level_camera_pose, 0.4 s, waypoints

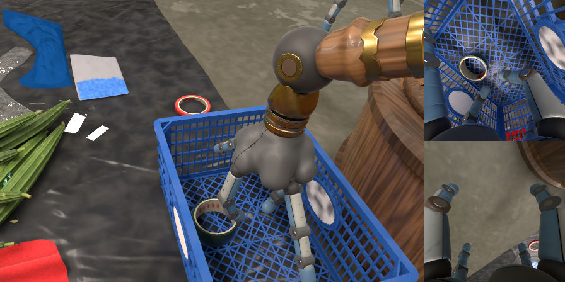R 431 364 921, 0 100 0, -94 0 -34, 195, tips 0 -110 179, 109 0 179, 0 109 179, -109 0 179. L 118 491 383, -6 100 -6, 91 8 41, 36, tips 0 28 179, 146 0 158, 1 -28 179, -146 0 158. Camera 595, 6 66 75, 100 -9 0
R608591480500600500406500466195t500500500i500500500m500500500r500500500 L529623346494600494591508541036t500500500i500500500m500500500r500500500

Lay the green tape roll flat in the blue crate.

L527622345496600498599504513035t500499500m499501500
